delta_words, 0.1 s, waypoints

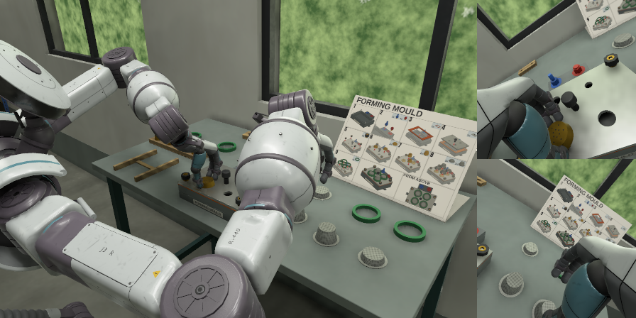R 174 475 833, 0 100 0, 72 0 69, 59, tips 21 18 153, 34 98 154, 9 98 154. L -119 567 1024, 0 100 2, -52 2 -85, 43, tips 21 -26 153, 34 -89 154, 9 -90 154. Base. Camera 1511, -1 44 90, 100 3 0

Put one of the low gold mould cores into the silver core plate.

R right 0t501500500i500500500 L right 0 open 9t500504500i500495500m500495500 B500500500
